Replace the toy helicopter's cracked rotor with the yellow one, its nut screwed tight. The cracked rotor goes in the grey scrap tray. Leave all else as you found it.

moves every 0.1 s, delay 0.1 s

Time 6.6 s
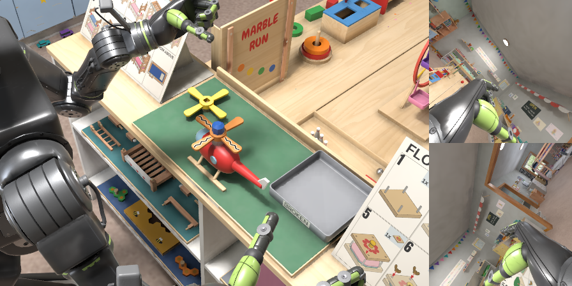C547 R527629334568483572571489431096t515488623i521606624m504606625r487607622l472604602e477715336 L502639465589482458463525411072t515512623i515395624m506457574r490460567l479461560e415715491

R503494512498495498500
R505492516498494498500
R506491521498492499500
R507490525498491498500
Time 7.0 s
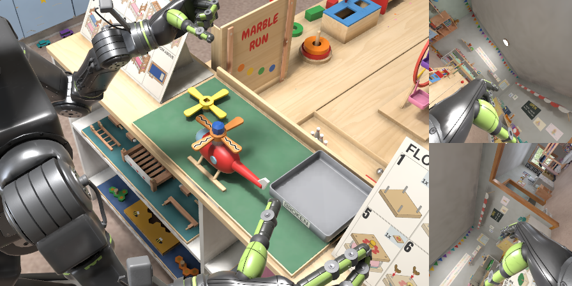C547 R529626342559484579578485439096t515488623i521606624m504606625r487607622l472604602e479713336 L502639465589482458463525411072t515512623i515395624m506457574r490460567l479461560e415715491

R507490529497489497500
R507489533497488497500
R506489536496487498500
R505489540496486498500
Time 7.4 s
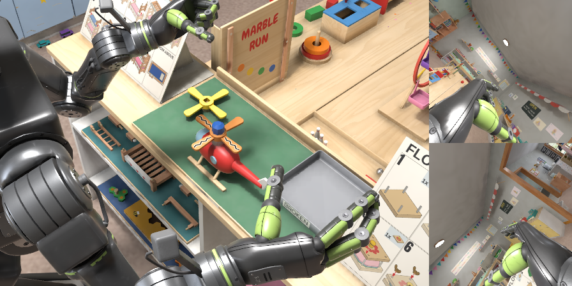C547 R532622354545486588586480453096t515488623i521606624m504606625r487607622l472604602e483710336 L502639465589482458463525411072t515512623i515395624m506457574r490460567l479461560e415715491

R504489543495485498500
R502490546495484498500
R500492549494483498500
R498494551494482499500
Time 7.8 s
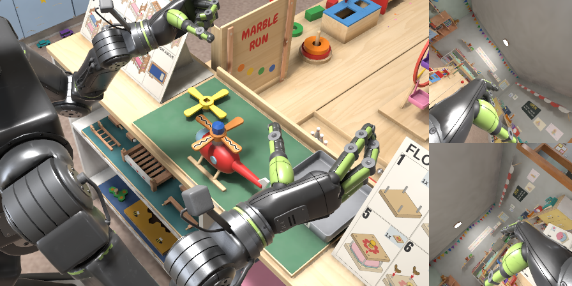C547 R532619374522492597594475476096t515488623i521606624m504606625r487607622l472604602e489706335 L502639465589482458463525411072t515512623i515395624m506457574r490460567l479461560e415715491

R496497553493482500500
R493500554493482500500 L499499500
R491503555492482501500e513487499
R490507554492483502500e513485496
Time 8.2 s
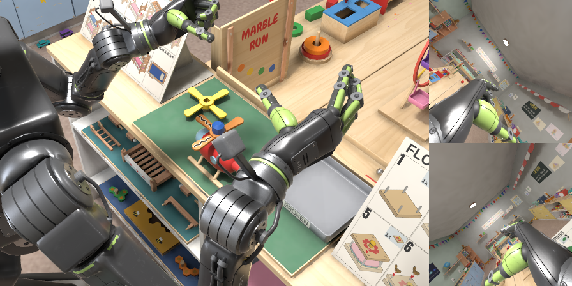C547 R529620397495503600597475505096t515488623i521606624m504606625r487607622l472604602e496700336 L503639465589482458463525411072t515512623i515395624m506457574r490460567l479461560e415715491

R488511553491483502500e512485497
R486515551491484503500e512485498
R485519549490485503500e511485498
R486523547490486503500e511485498
